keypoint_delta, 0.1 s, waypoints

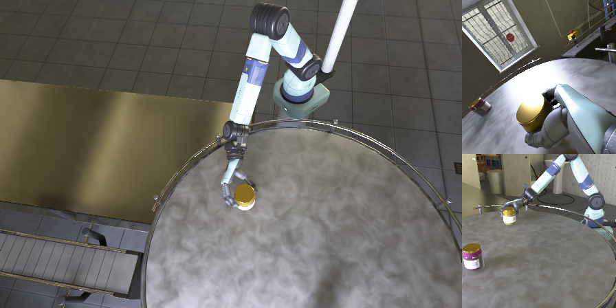R -2 995 308, 55 37 -74, -80 0 -60, 66, tips 15 5 124, 21 85 125, 3 86 125, -12 88 121, -27 82 109. Camera 1223, -4 90 43, 100 5 0

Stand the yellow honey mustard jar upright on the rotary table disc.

R500501501506500504492500494t499495500i500505500m500506500r500506500l500505500
